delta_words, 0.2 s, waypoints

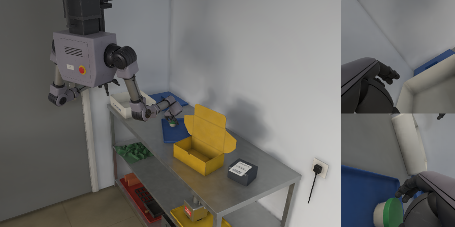R 36 985 1962, 33 84 43, -71 -7 70, 75, tips 15 2 124, 25 92 126, 5 92 125, -11 40 66, -27 38 59. L -427 842 2201, 34 87 37, -59 50 -63, 96, tips 15 12 123, 26 -105 124, 5 -106 125, -16 -106 122, -40 -102 103. Base. Camera 1876, 1 43 90, 100 -2 0

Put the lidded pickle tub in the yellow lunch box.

R down 1 tipaway 0 open 1t500500500i500500500m500500500r500500500l500500500 L right 0 B500500500
